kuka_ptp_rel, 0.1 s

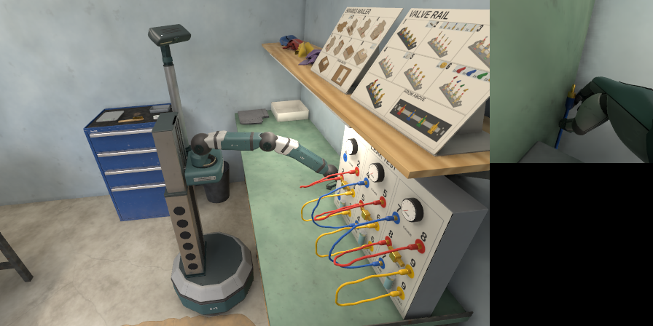R joints 14 81 43 -6 -66, 878 -227 11, 44 -68 -59, 84 55 0, 14, tips 14 26 125, 15 67 125, 6 43 74. Torso joints 633. Base. Camera 190 -1246 909, 6 85 -52, 99 -10 -6

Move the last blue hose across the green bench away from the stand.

GRIP(10.2)
SET_thumb({thumb_x 0.8, thumb_y 5.2, thumb_z -0.2})
SET_index({index_x 0.1, index_y -4.4, index_z -0.1})
